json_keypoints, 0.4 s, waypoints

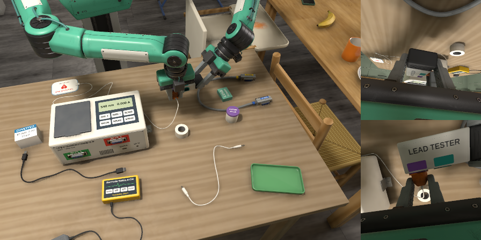R 642 112 114, -12 2 -99, 10 99 1, 26. L 601 213 110, -4 -69 -73, 100 -5 0, 48. Base. Camera 1257 -130 817, -57 24 -79, 39 92 -1
{"right": {"points": [656.4, 108.7, 233.3, 639.2, 88.8, 114.0, 643.8, 134.3, 114.5]}, "left": {"points": [605.7, 295.0, 196.9, 635.5, 211.1, 109.5, 567.4, 214.3, 109.7]}, "base": [0.0, 0.0, 0.000]}

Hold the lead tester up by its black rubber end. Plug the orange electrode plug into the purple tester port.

{"right": {"points": [661.7, 110.3, 233.0, 646.9, 103.2, 113.7, 648.7, 123.1, 113.9]}, "left": {"points": [604.7, 294.8, 197.8, 631.6, 211.5, 110.8, 573.9, 213.0, 110.7]}}
